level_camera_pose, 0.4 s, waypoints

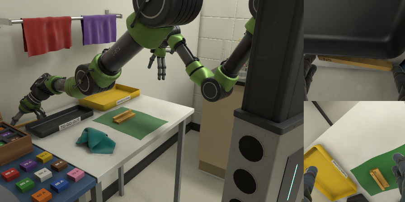R 25 347 1295, -14 98 10, 42 15 -90, 126, tips 0 -75 146, 12 74 147, -12 74 147. L -557 528 1055, -39 83 40, -66 5 -75, 126, tips 0 75 145, 12 -74 146, -12 -74 146. Base. Camera 549, 1 37 93, 100 -2 0
R506587574486598510542515410126t500500500i500500500m500500500 L361632514461583540434505425126t500500500i500500500m500500500 B500500500

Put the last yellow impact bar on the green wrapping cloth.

L361633514m500501500
